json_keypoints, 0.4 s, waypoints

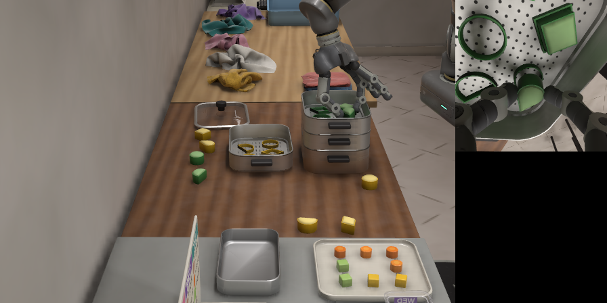R 385 -14 157, -25 17 -95, -96 -20 22, 28, tips 0 -27 176, 30 105 171, 0 24 178, -30 104 172. Base. Camera 972 1703 788, -14 -91 -39, -99 16 -2
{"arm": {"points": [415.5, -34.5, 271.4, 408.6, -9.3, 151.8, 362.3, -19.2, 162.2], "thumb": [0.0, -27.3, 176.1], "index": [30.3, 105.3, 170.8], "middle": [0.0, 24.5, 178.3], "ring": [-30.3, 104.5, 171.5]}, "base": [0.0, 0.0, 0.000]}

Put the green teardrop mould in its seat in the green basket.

{"arm": {"points": [414.5, -34.0, 259.2, 401.4, -10.4, 141.1, 369.2, -17.3, 148.1], "thumb": [0.0, -25.3, 175.1], "index": [30.3, 110.1, 167.7], "middle": [0.0, 21.7, 177.5], "ring": [-30.3, 110.1, 167.9]}}
